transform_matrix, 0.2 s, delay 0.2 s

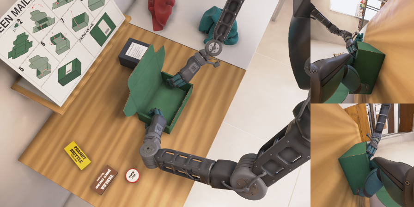R 418 -71 45, 71 3 -71, 18 96 23, 33, tips 15 23 124, 21 71 125, 4 71 125, -13 72 122. L 485 139 44, 52 -47 -72, 47 85 -22, 34, tips 16 -22 125, 21 -71 125, 4 -71 125, -12 -71 121. Base. Camera 346 551 1138, 11 -41 -91, -98 -18 -4
right matrix: -0.684 0.185 0.706 0.418 0.293 0.956 0.034 -0.071 -0.668 0.230 -0.707 0.045; gripper: 0.033; thumb: 0.015 0.023 0.124; index: 0.021 0.071 0.125; middle: 0.004 0.071 0.125; ring: -0.013 0.072 0.122
left matrix: -0.713 0.473 0.517 0.485 0.227 0.854 -0.468 0.139 -0.664 -0.216 -0.716 0.044; gripper: 0.034; thumb: 0.016 -0.022 0.125; index: 0.021 -0.071 0.125; middle: 0.004 -0.071 0.125; ring: -0.012 -0.071 0.121
base: 0.000 0.000 0.000

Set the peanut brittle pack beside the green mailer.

right matrix: -0.704 0.182 0.686 0.413 0.283 0.958 0.036 -0.070 -0.651 0.220 -0.727 0.055; gripper: 0.038; thumb: 0.015 0.019 0.124; index: 0.021 0.075 0.125; middle: 0.004 0.076 0.125; ring: -0.013 0.076 0.122
left matrix: -0.731 0.468 0.497 0.480 0.236 0.857 -0.458 0.140 -0.640 -0.218 -0.737 0.055; gripper: 0.044; thumb: 0.015 -0.013 0.125; index: 0.021 -0.081 0.125; middle: 0.004 -0.081 0.125; ring: -0.012 -0.081 0.121
